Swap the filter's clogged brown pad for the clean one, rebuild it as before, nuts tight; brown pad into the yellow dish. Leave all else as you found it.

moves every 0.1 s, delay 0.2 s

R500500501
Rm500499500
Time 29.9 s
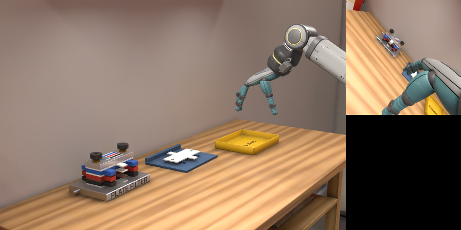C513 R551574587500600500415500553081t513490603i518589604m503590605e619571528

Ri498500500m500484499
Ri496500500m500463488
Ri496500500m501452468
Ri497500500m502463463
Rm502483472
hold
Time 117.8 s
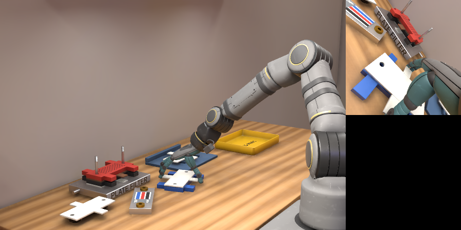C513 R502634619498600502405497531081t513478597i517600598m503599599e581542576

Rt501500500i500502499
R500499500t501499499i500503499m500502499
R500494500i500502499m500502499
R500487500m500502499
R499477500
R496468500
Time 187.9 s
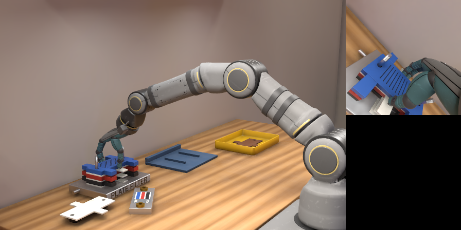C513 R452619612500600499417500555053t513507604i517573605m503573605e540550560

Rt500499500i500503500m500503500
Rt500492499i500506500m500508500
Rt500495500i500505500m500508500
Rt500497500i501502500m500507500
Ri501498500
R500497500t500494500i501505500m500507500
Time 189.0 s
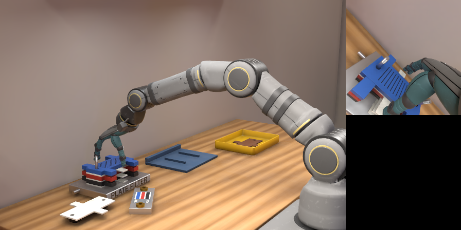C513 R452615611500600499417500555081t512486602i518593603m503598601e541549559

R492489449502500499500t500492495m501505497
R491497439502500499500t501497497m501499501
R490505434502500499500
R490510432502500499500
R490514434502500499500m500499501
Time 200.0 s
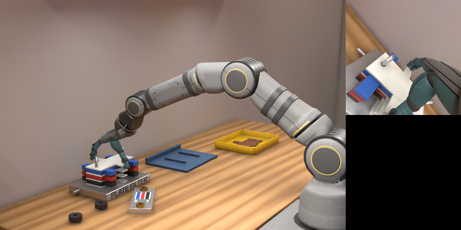C513 R452618611501600507418497556081t513474594i518604595m504605596e539549556

R505464496499498500500
R509464490499494500500
R517472480498489500500t500505503i499492505m500494504
R527483468498482499500t500510507i499487509m500489508
R536495456497477499500t500511507i500486509m500488508
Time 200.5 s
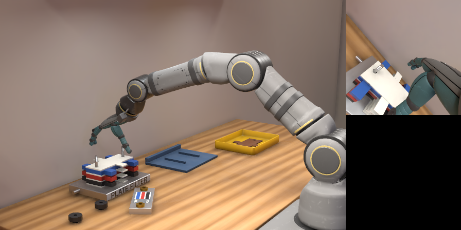C513 R454606608500600506415497552081t513474594i518604595m504605596e544543555

R542508449497472499500i500486507m500488507
R544520447497472499500t500505503i500490504m500487504
R541531450497473499500t500504502i500494502m500488502
R535539457497477499500t500504502i500495500m499496500
R527545468497482499500t500507503i500496500m499496500
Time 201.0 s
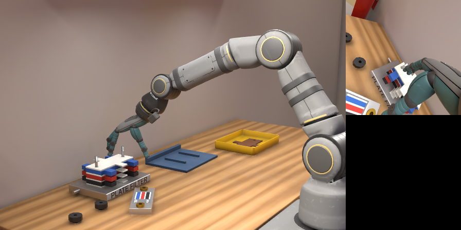C513 R469609589499600503402499520081t513486602i518586605m504586605e560532553

R518544479497488499500t500506502i500499500m500499500
R510537489498493499500i500499501m500496500
R504525495t500499500i500499500m500499500
R502514498t500503500m500499500
Rt500505501m500499500
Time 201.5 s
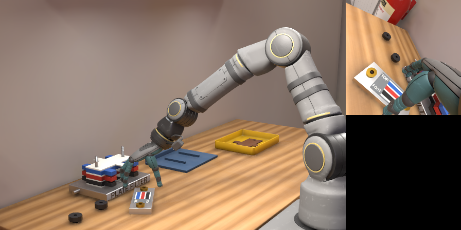C513 R477625580500600500400500503077t513493604i518582606m503582605e563533560

Rt500510502i500498501m500497500
Rt500502500i500499500m500499500
Ri500501500m500501500
Rt500499499i500500499m500498500
R500503501t500501500m500498500
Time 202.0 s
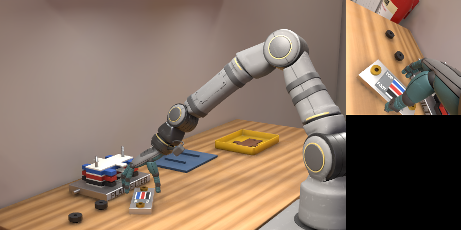C513 R477626580500600500400500502070t513498605i518580606m503580605e563534560

R500507500t500514501i500492501m500494500
R500514500t500502500i500499500m500499500
R500518500t500513500i500492501m500496500
R500518500t500496499i500502499m500502500
R500514500
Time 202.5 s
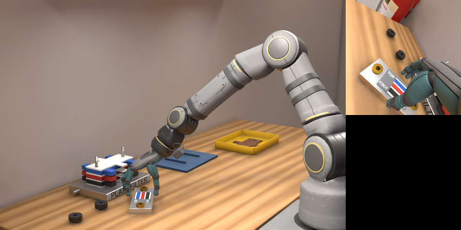C513 R477630580500600500400500502059t513505605i518577606m503577605e562535562

R500508500t500493499
R500504501t500496500
hold
Rt500504500i500496500m500497500
Ri500494500m500495500
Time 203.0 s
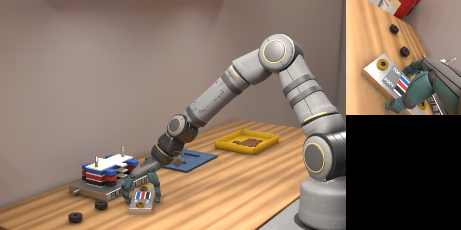C513 R477634580500600500400500502066t512500605i518578605m503578605e561537564

Ri500494500m500495500
Rt500505500i500494500m500495500
Rt500505500i500494500m500495500
Rt500505500i500499500m500495500
Rt500506500i500496500m500498500
Rt501519498i500487499m500495499
Rt502532494i500479497m500490498
Rt503535492i499477496m500488498
Rt503535491i499475495m500487497
Rt503535491
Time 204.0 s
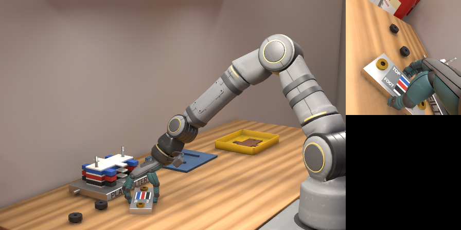C513 R477634580500600500400500502050t513508605i517571605m503571605e561537564

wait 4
R500494500
R499486501
R497472504500502501500
R494460508500504501500
R488451515500508501500
R483449522500511500500
R476450530500516500500
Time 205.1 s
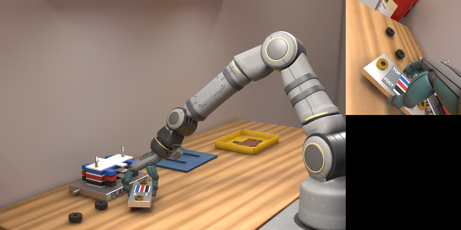C513 R476625581500600500400500505050t513508605i517571605m503571605e563534559

R471453537500519500500
R466458543500522500500
R463464546500523500500
R463471546501524500500
R465479544501523500500
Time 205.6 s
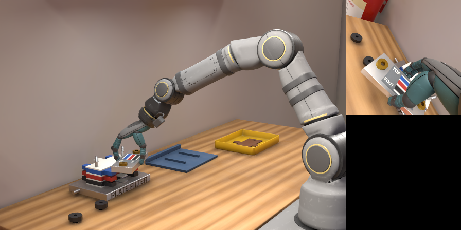C513 R465607594500600499404500528050t513508605i517571605m503571605e555535555

R471490536501519500500
R478500528501514501500
R487509517501509501500
R493512510
R498510504
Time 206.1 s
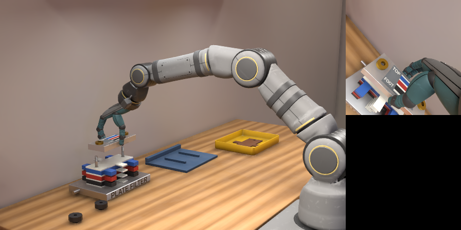C513 R453602610500600499415501553050t513508605i517571605m503571605e542546557

hold
hold
Rt501535491m501487498
hold
hold
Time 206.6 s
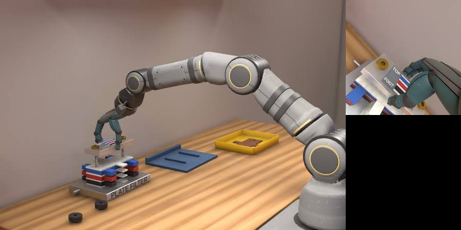C513 R452605611500600500417500555050t513508605i517571605m503571605e541547558

R500500501
R500502501499499499500
R501504501
R501505500
R501506500
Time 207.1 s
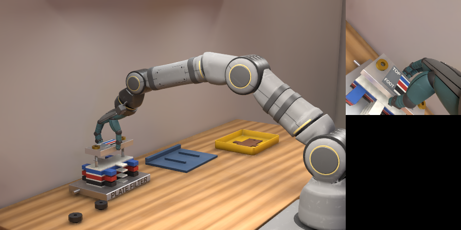C513 R452606611500600500416500555050t511509605i518571605m504571605e541548558

R501506500
R500506500t504535491
R501506500
R501506500
R501505500
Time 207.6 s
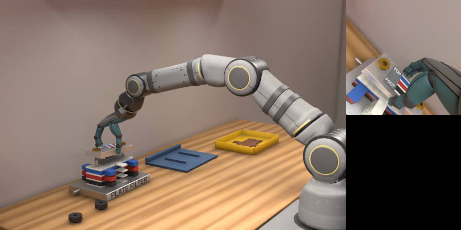C513 R452609611501600499416501554050t512509605i518571605m504571605e540549559

R501505500
R500505500
R500505500
R500505500
R501505500
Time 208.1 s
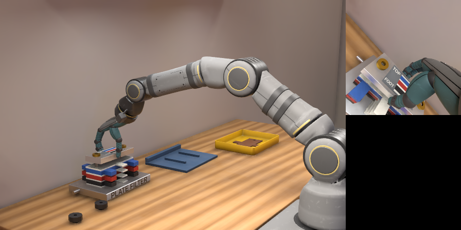C513 R452612611501600499416501554050t512508605i518571605m504571605e540549559

R501505501
R501505501
R501505501
R501504500
hold
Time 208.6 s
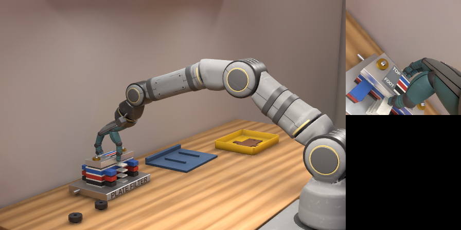C513 R452614611501600499416501554050t512508605i518571605m504571605e540550559

hold
R500498500
hold
hold
hold
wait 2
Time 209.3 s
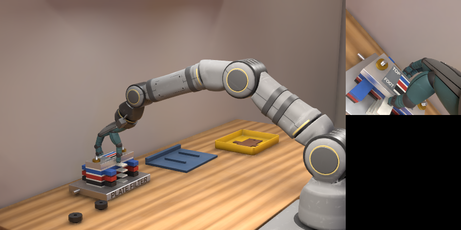C513 R452615611501600499416501554050t512508605i518571605m504571605e540550559

R501495500
R501493500
hold
R500496500500501500500
R500499500
R500502500
R501502500
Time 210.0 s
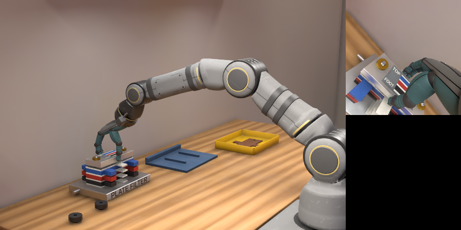C513 R452614611501600499416501555050t513508605i518571605m504571605e540550559

R501502500
R501501500
hold
hold
R501496501
R501493501
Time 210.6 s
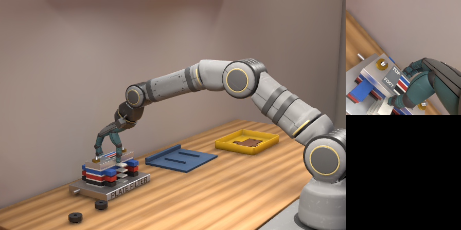C513 R452615611501600499417501555050t512508605i518571605m504571605e540550559

R500493501
hold
hold
R501499500
R501500500t504535490m499487497
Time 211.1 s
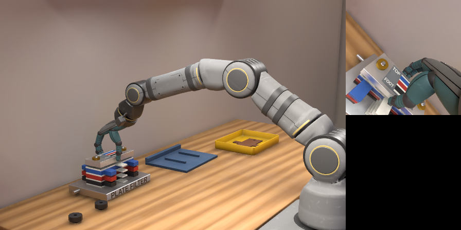C513 R452613611501600499417501555050t513508605i518571605m504571605e540550559

R501502500
R501503500
R501503500
hold
hold
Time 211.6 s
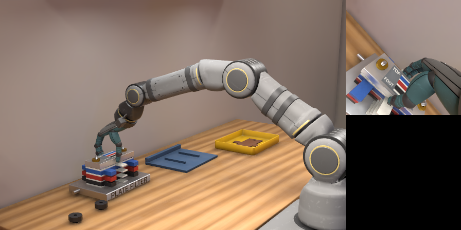C513 R452615611501600499416501555050t513508604i517571605m503571605e540550559

hold
R500496500
R500493500
R501493500500499500500
R501495501
R501499501500498500500
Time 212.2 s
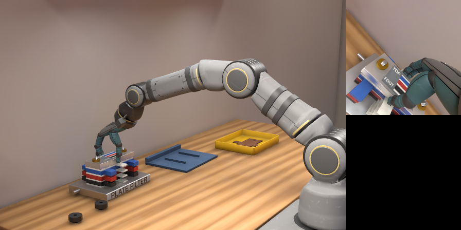C513 R452614611501600499416501555050t513508604i517571605m502571605e540550559

R501502501t502535491m501487498
R500503500
R501503500
hold
R501500500
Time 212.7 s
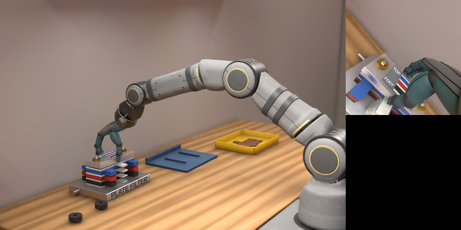C513 R452615611501600499415501553050t514508604i517571605m503571605e540550559

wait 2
R501501500t500518498i500487499m500494499
Rt501500500i500499500m500499500
Rt500499500i500501500m500501500
Rt500499500i500502500m500502500
Rt500499500i500502500m500502500
Rt500498500i500502500m500503500
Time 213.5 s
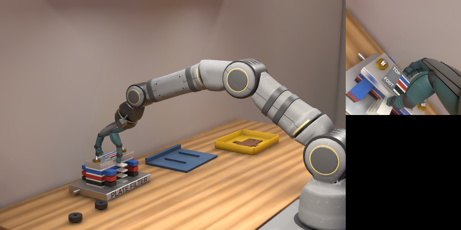C513 R452615611501600499415501553054t514506604i517573605m503572605e540550559

Rt500493499i500507500m500508500
Rt499495500i500506500m500509500
Rt499498500i500503500m501509500
Ri500498500
R500497501t499496500i500503500m501510499
R500490501i500503500m500509499
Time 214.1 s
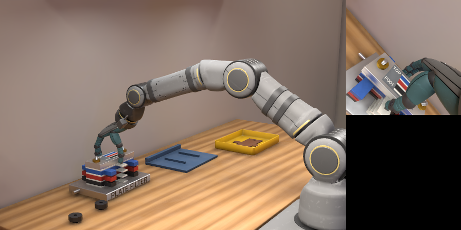C513 R452615611501600499415501553067t513501604i517579605m503581605e540550559

R500481500m500506499
R500471498500499501500t500499500m500497500
R500469492500497501500m500493501
R500471483500493501500m500493501
R500482469500487500500
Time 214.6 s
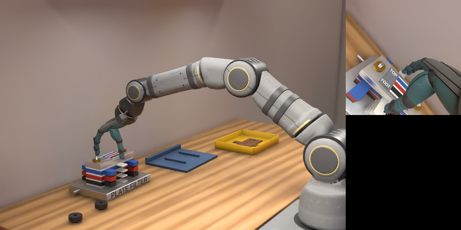C513 R452609611501600499415501553075t512497604i517581605m504588604e541548559

R499493454500481500500
R499505442500476500500
R499516434500473500500
R499525434500473500500
R499533439500475500500
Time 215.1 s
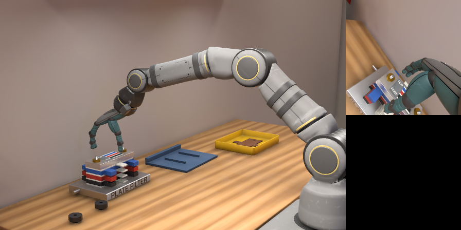C513 R451604596500600500406500533072t512497604i517581605m504582605e546541555

R499540450500479500500
R500545462499484500500
R500543475499489500500
R500535486
R500523494
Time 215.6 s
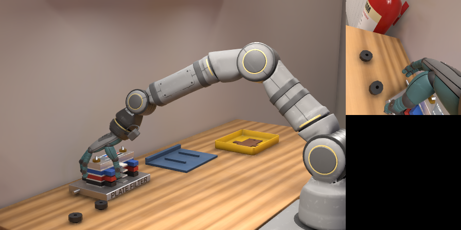C513 R451619574500600500400500503072t512497604i517581605m504582605e546542556

R500512498
hold
hold
hold
hold
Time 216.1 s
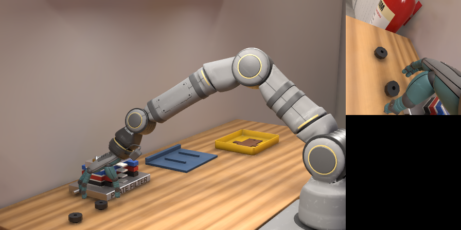C513 R450627571500600500400500500072t512497604i517581605m504582605e544544558

Rt500499500i499501500m500494499
Rt500497500i498504500m500477494
Rt501495499i497506499m500460476
Rt500494499i496506499m501462462
Ri498504499m500479467
Rm500494481
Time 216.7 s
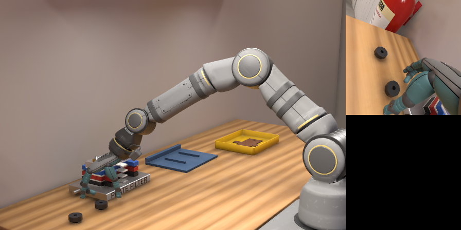C513 R450627571500600500400500500060t513492604i515587605m505544584e544544558

Ri499500500m501498492
Rm501498496
Rt500507501i499497501
R501503500500501501500t500511501i499492501
R501507500t501513501i500488501m500500499
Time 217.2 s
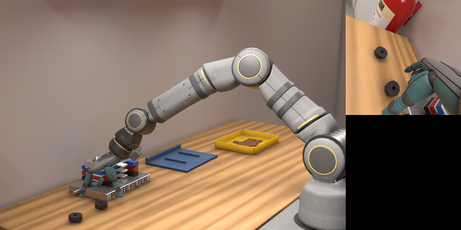C513 R450627571500600500400500500059t512491604i513588604m505536563e544544558

R501512501500502500500t500512500i500488500
R500515501t500512500i500488500
R500515501t500503500i500498500
R500512501t500508500i500492500m500500499
R501507501t500504500i500496500m499500500
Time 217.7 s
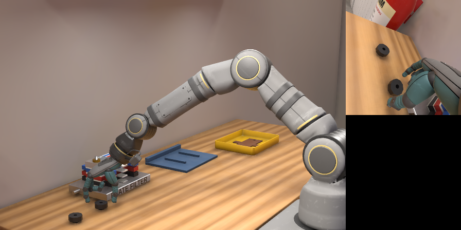C513 R450632571500600500400500501033t513508605i513572605m505536562e543546558

Rt500503500
Rt501508499i501492499m500500498
Rt500502500i500496500m501500500
Rt500503500i500495500
Rt500503500i500497500
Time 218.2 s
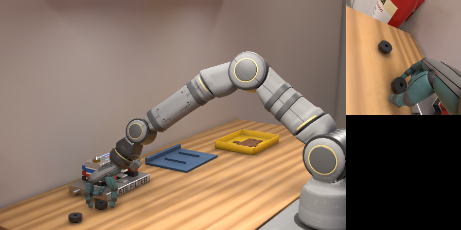C513 R451633571500600500400500501022t513515604i513563605m505536561e542546558

Ri500496500m500500501
Rt500504500i500496500
Rt500501500i500499500
Rt500506499i500495499m500500499
Rt500511498i501490498m500500497
Rt501513497i502488497
Rt501514497i502487497m500500497
Ri501487497m500500497
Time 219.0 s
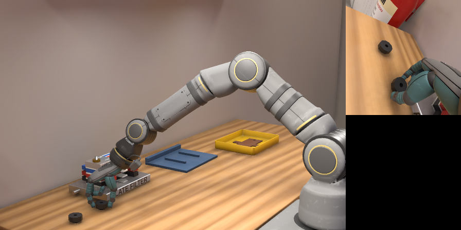C513 R451633571500600500400500501017t513518604i513560605m506536560e542546558

hold
Rm500500497
hold
Rt501509498i502491498m500500497
R500496501t501505499i501495499
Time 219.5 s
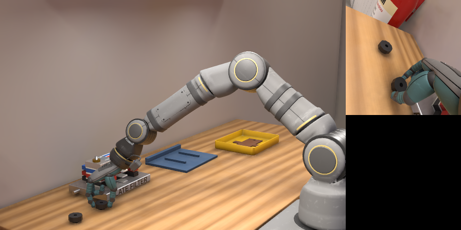C513 R451633571500600500400500501017t513519604i512560605m506536556e542546558

R500490501m500501499
R500479503
R501467507
R503457514500501500500
R505453522
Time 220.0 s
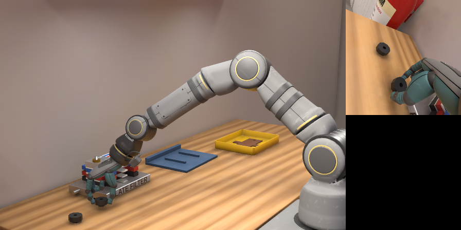C513 R451628572500600500400500501018t513518604i513560605m506537554e544545558

R506453531
R507456541500501500500
R509461549
R510465557500501500500
R511470562
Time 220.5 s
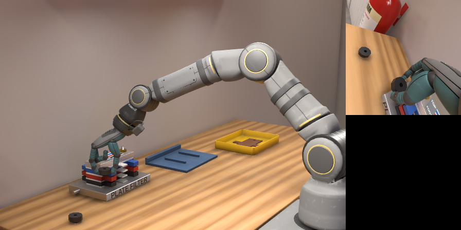C513 R453610584500600500400500503018t513518604i513560605m506537554e549541559

R512475566500501500500
R512480567500502500500
R512485567t500508499i501493499
R511494559t500509499i501491499m500500499
R509504548500501500500t500510498i501490498
